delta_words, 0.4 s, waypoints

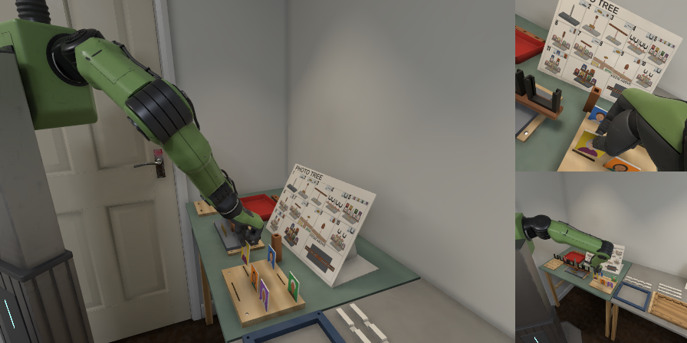R -48 439 744, -14 98 13, 94 9 33, 0, tips 15 39 124, 17 52 125, 7 44 70, -10 38 60. Base. Camera 558, -1 28 96, 100 3 0

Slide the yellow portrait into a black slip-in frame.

R right 27 up 104 away 122 tipnear 1 cw 15 tipright 13 open 1t501511497i502489496m500500500r500500501 B500500500
